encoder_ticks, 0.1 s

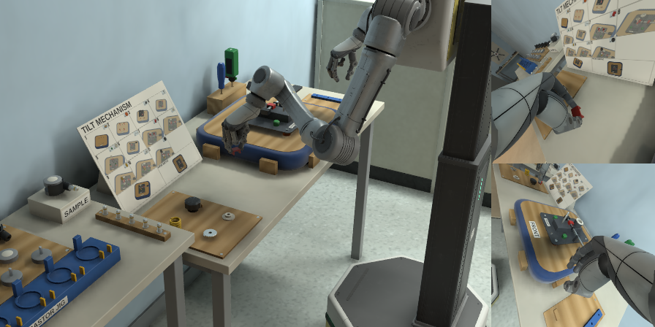R joints 5 72 -49 139 24 -45 34, 403 -257 180, 0 1 -100, 76 65 1, 26, tips 15 29 134, 26 72 136, 7 72 135, -11 43 71. L joints 9 25 -30 109 -11 -107 91, 519 326 124, 0 1 -100, -47 -88 -1, 11, tips 15 -31 134, 17 -68 136, 7 -49 68, -11 -47 60. Torso joints 869. Base. Camera -458 1999 1116, 43 -77 -48, -87 -49 0
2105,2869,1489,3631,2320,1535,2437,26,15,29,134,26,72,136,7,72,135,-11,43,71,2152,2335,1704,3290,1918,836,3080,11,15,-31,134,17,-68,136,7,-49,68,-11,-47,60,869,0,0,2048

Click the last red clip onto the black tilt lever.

2105,2869,1489,3630,2320,1535,2437,26,15,29,134,26,72,136,7,72,135,-11,43,71,2181,2315,1646,3316,1912,829,3046,0,16,-41,132,18,-57,133,7,-48,68,-11,-46,61,869,0,0,2048
